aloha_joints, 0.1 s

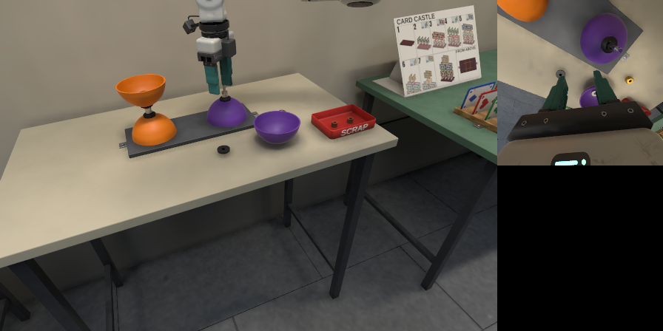R joints 35 70 -90 101 -110 94 26, 746 144 152, 0 0 -100, 64 -77 0, 50. Torso joints 546. Base. Camera 20 346 461, 74 -27 -61, -38 -92 -5
[0.609, 1.216, -1.575, 1.768, -1.923, 1.633, 0.456, 0.53, 0.546, 0.000, 0.000, 0.000]

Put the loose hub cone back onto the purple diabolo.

[0.604, 1.157, -1.639, 1.841, -1.986, 1.617, 0.549, 0.53, 0.547, 0.000, 0.000, 0.000]
